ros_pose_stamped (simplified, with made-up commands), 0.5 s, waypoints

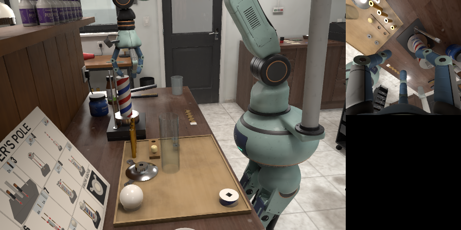R 520 9 268, 0 1 -100, 32 -95 -1, 60, tips 0 -38 146, 33 19 146, -33 19 146. Base. Camera 454 982 494, -8 -92 -39, -99 10 -3
pose: {position: {x: 0.5200, y: 0.0095, z: 0.2678}, orientation: {x: -0.987, y: -0.161, z: 0.000, w: 0.007}}
gripper: {position: 0.0600}
thumb: {thumb_x: 0.0000, thumb_y: -0.0376, thumb_z: 0.1463}
index: {index_x: 0.0327, index_y: 0.0193, index_z: 0.1462}
middle: {middle_x: -0.0332, middle_y: 0.0192, middle_z: 0.1464}
base: {forward: 0.0000, left: 0.0000, turn_left: 0.000}

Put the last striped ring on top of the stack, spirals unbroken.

pose: {position: {x: 0.4202, y: 0.1775, z: 0.2499}, orientation: {x: -0.973, y: -0.231, z: 0.001, w: 0.008}}
gripper: {position: 0.0603}
thumb: {thumb_x: 0.0000, thumb_y: -0.0384, thumb_z: 0.1466}
index: {index_x: 0.0326, index_y: 0.0191, index_z: 0.1462}
middle: {middle_x: -0.0324, middle_y: 0.0188, middle_z: 0.1464}
